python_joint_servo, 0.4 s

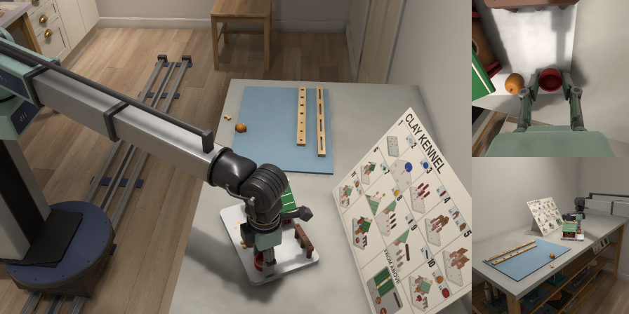R joints 28 89 253 253 0 -89 -55, 901 -456 34, 0 0 -100, 45 -89 0, 42. Torso joints 615. Camera 936 -1012 826, -12 74 -66, 99 12 -4
arm.servo_j([0.492, 1.547, 0.253, 0.253, -0.001, -1.548, -0.964])
arm.gripper.move(0.042)
torso.move(0.615)

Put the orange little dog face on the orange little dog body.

arm.servo_j([0.492, 1.560, 0.253, 0.253, -0.001, -1.561, -0.964])
arm.gripper.move(0.056)
